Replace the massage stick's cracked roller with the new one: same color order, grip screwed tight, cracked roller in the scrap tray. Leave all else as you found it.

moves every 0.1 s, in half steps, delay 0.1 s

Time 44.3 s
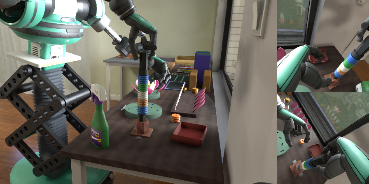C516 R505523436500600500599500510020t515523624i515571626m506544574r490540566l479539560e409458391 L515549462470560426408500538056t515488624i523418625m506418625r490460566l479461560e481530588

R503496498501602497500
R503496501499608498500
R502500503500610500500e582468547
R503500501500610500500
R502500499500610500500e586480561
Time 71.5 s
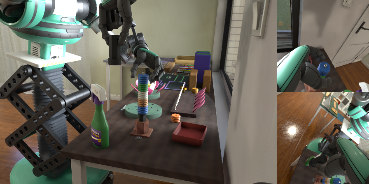C516 R486508391500600500410500544010t515530624i515564625m506545563r490543556l478542551e434449407 L506540437469560426408500538056t515489624i523418625m506418625r490460566l479461560e483535564

hold
hold
hold
L499498503t500495500i500505500m500505500
L500496504500498500500
Lt500495500i500505500m500505500
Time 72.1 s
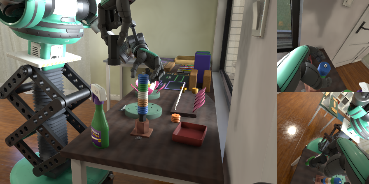C516 R486508390500600500410500544010t515530624i515564625m506545563r490543556l478542551e434449408 L506540438470560426407500538052t515487624i523420625m506420625r490460566l479461560e483535564

L499498503500500500500t500496500i500505500m500505500
Lt500496500i500505500m500505500
Lt500496500i500505500m500505500
Lt500496500i500505500m500505500
L500500500t500496500i500505500m500505500
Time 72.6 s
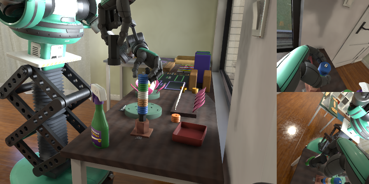C516 R486508390500600500410500544010t515530624i515564625m506545563r490543556l478542551e434449408 L506539438470560426407500538038t515481624i523428625m506428625r490460566l479461560e483535564

Lt500496500i500505500m500505500
Lt499500500i500505500m500505500
Lt500497499i500502499m500502499
Lt500489498i499504499m500504498r500500497l500499498
Lt501481496i499506498m500505497l501500497
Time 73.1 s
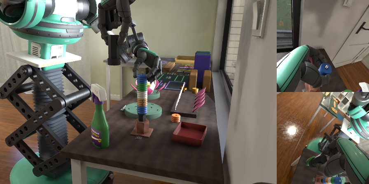C516 R486508390500600500410500544010t515530624i515564625m506545563r490543556l478542551e434449408 L506539438470560426407500538032t515480624i524433625m506432625r490460566l479461560e483535564

Li499507498m500507497r500500497l501500497
Lt501483496i499509498m499509497r500500497l501499497
L500494500r500500497l501500498
L500482500r500500497l500500498
L500462500m500508498r500500497l500500498
